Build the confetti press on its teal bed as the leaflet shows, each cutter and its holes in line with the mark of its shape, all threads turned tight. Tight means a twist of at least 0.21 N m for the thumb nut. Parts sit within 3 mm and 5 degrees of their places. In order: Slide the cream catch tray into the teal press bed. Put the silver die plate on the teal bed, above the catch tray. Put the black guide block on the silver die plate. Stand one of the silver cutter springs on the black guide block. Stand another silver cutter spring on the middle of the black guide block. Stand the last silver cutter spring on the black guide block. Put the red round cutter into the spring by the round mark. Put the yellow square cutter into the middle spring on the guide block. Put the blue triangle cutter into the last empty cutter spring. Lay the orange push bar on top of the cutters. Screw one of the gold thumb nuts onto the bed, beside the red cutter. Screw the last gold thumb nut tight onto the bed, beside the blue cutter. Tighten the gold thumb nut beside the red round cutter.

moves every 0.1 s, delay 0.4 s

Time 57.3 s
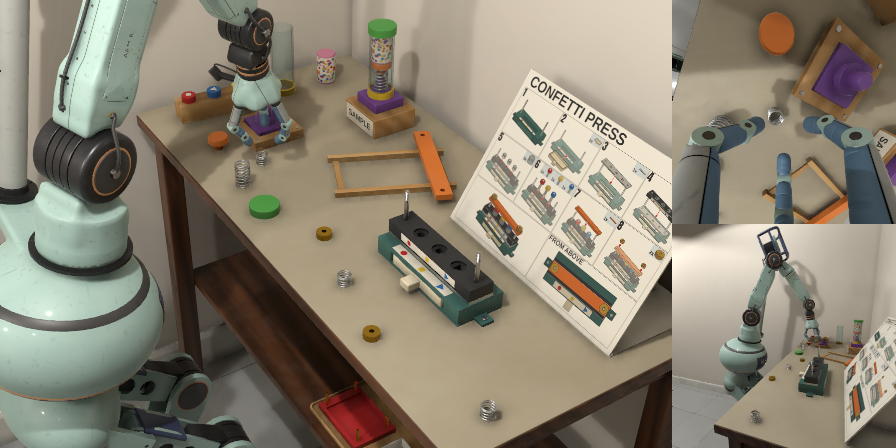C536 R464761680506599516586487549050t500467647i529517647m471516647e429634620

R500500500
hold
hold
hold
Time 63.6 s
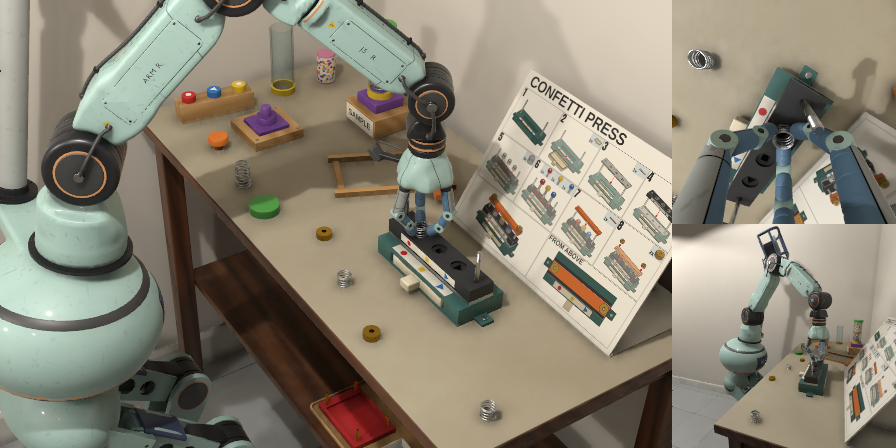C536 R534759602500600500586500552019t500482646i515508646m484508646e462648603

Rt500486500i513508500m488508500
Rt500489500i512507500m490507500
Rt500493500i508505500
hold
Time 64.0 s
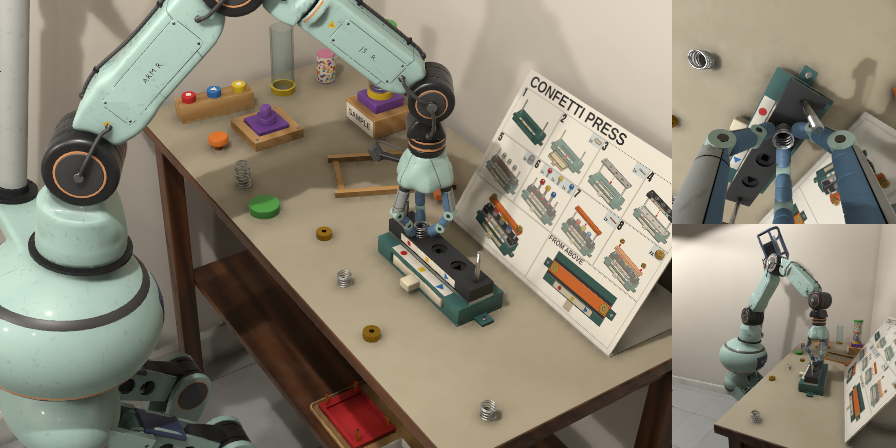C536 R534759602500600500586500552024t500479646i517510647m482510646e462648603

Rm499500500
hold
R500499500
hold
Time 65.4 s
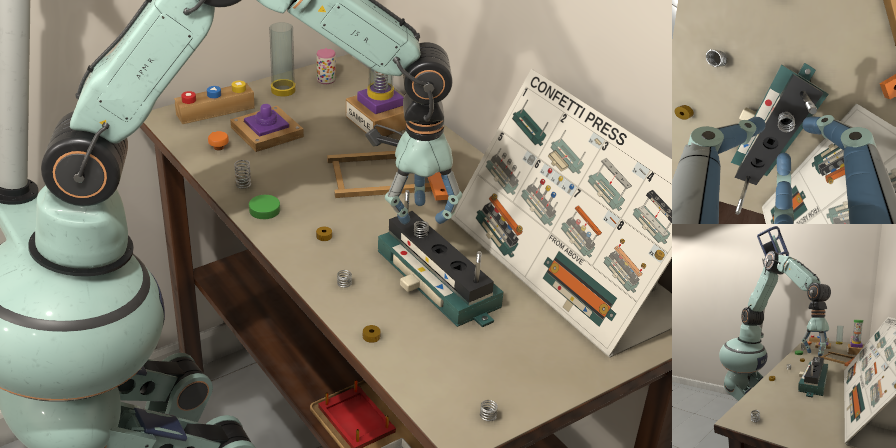C536 R533749600505600497586497552050t500467646i528517647m472516647e455643602

R463530491504501514500
R471526493508501517500
R479520496507501513500
R484515498503501507500
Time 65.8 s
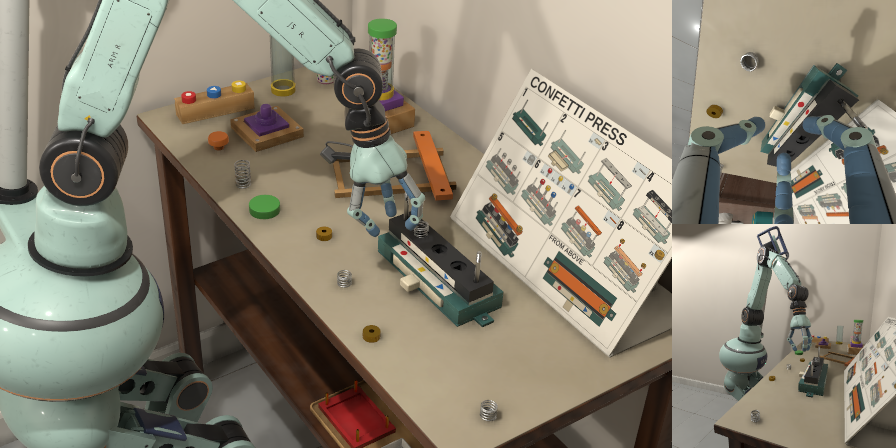C536 R518750591523597491585485551050t500467646i528517647m472516647e438633602

R491508499501500503500
hold
hold
hold
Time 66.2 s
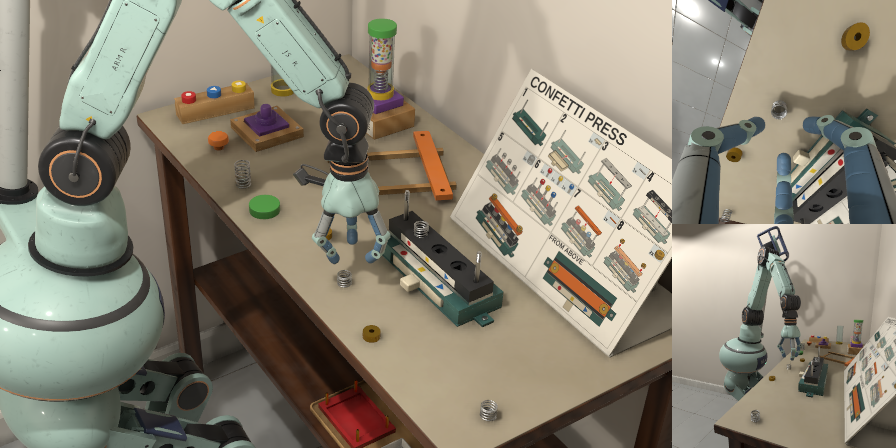C536 R504761588503600499587498549050t500467646i528517647m472516647e443636599

R500509500t500504500i495497500m504498500
R500519500
R501522500t500504500m504498500
R501519500t500504500i495497500m504498500
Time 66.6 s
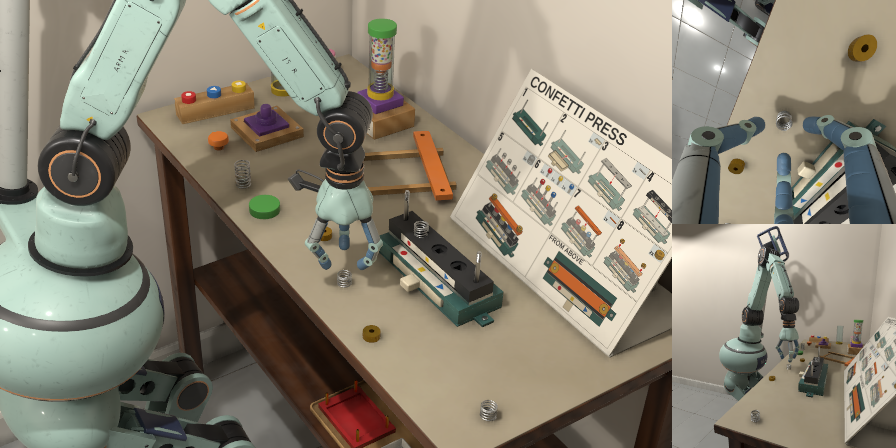C536 R502763588500600500587500549050t500467646i528517647m472516647e444636599

R500512500t500504500i495497500m504498500
R499505500500500500500t500504500i495497500m504497500
R499502500t500504500i495497500m504497500
Rt500504500i495497500m504497500
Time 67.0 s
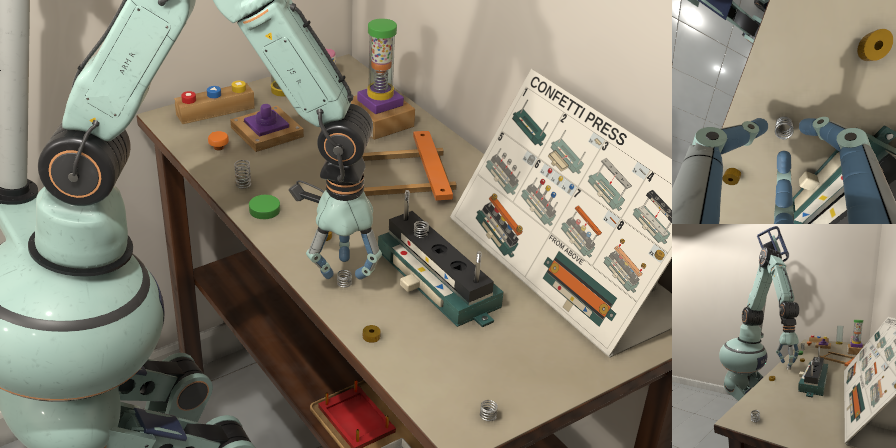C536 R502769588500600500587500549042t500471646i524514647m475515647e449639599

Rt500504500i495497500m504498500
Rt500504500i495497500m504498500
Rt500504500i495497499m504498500
Rt500501500i498498499m502499499
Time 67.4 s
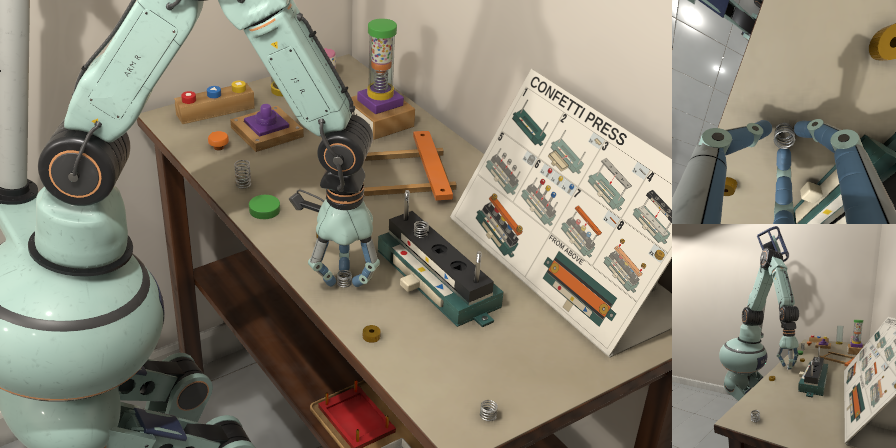C536 R502773588500600500587500549030t500476646i518511647m480512647e452641599

Rt500503498i494496496m506497497
Rt500507497i490494495m510495495
Rt500509496i488494494m511494494
Ri489494494
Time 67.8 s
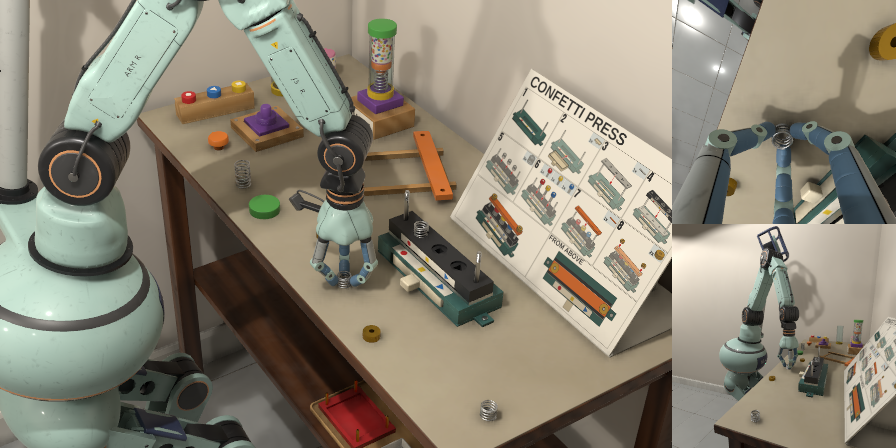C536 R502773588500600500587500549021t500480647i514508647m483510647e452641599

R500498500
R501491500
R503481501
R513471502
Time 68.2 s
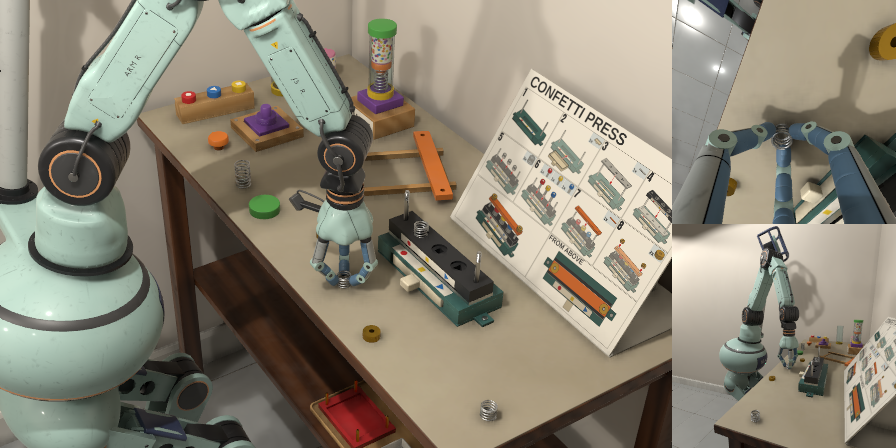C536 R502773588500600500587500549019t500481646i513508647m484509646e452641599

R526463503
R539464504500499501500
R546468505
R551475506500499500500
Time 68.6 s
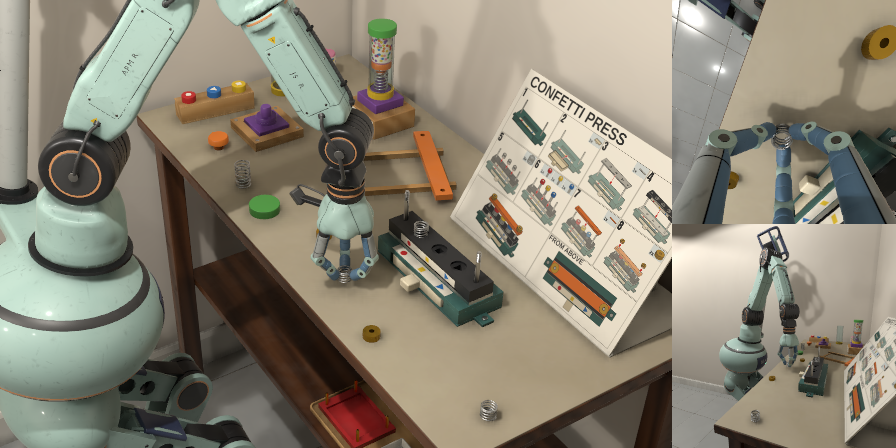C536 R502769588500600500587500549019t500481646i513508646m484509646e449639599

R553483506
R548497506500499500500
R539510504
R524516502501499499500
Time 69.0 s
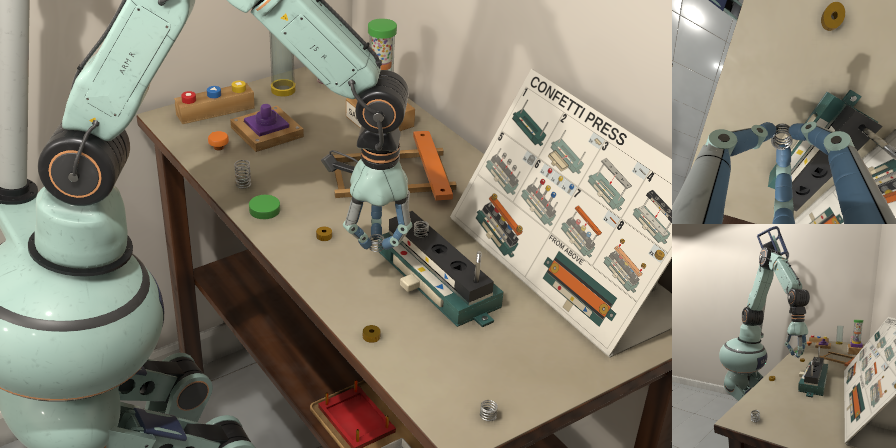C536 R517754589499600500587501550019t500481646i513508646m484509646e449639599

R511517501
R504510501500500499500
hold
R500500500
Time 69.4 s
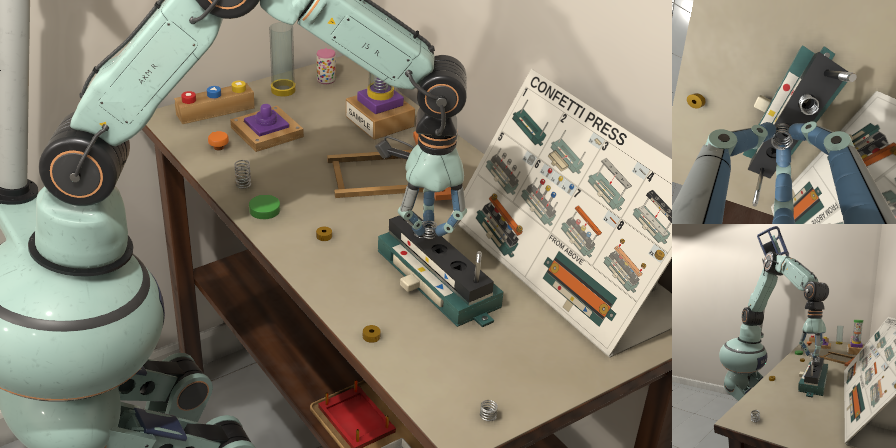C536 R538751591499600499586501551019t500481646i513508646m484509646e462649598

hold
R499501500
R499502499
R499504499
